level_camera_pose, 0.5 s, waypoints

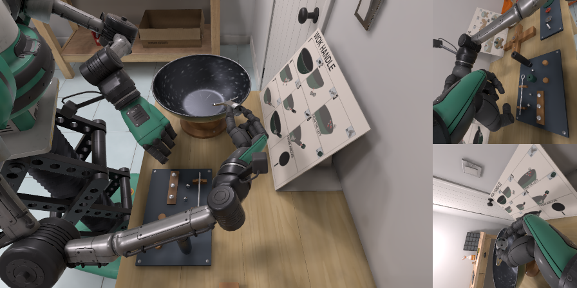R 41 390 400, -35 -17 92, 85 36 38, 10, tips 16 29 124, 15 64 126, 7 45 63, -10 43 56, -22 42 51. L -135 481 356, 25 97 8, -57 8 82, 12, tips 17 -28 107, 18 -66 108, 7 -44 75, -10 -40 66, -22 -39 60. Base. Camera 646, -1 78 62, 100 1 0
R510597350465483592585536538010t500500500i500500500m500500500r500500500l500500500 L466620339525597508443508582012t500500500i500500500m500500500r500500500l500500500 B500500500

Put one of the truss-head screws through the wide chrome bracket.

R509611354473507596595520525000t503537483i507463481l501499501 L468652331500600500417500556012t501500500m500499500
